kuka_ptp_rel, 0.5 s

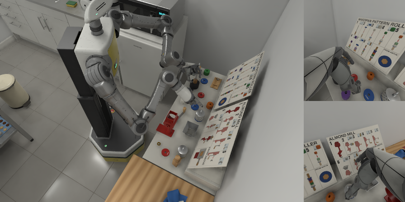R joints 28 23 -32 125 -14 -108 114, 631 -204 1071, 62 27 -73, 40 -91 0, 71, tips 9 -10 133, 17 108 136, 6 47 80, -11 43 71. L joints 64 38 -83 116 15 -86 151, 653 6 1009, 38 -48 -79, -78 -62 0, 39, tips 13 -12 129, 17 -88 129, 7 -47 80, -10 -43 71. Torso joints 798. Base. Camera 406 -941 2064, -3 58 -81, 100 5 -1

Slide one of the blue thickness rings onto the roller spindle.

R: PTP_REL {A1 0.09, A2 -0.01, A3 0.03, A4 0.05, A5 0.04, A6 -0.12, A7 -0.05}
R: GRIP(71.5)
L: PTP_REL {A1 -10.52, A2 -12.33, A3 -1.34, A4 -17.91, A5 -11.89, A6 6.54, A7 -0.41}
L: GRIP(37.2)
L: SET_thumb({thumb_x -0.1, thumb_y -0.9, thumb_z -0.5})
L: SET_index({index_x -0.9, index_y -0.1, index_z 0.4})
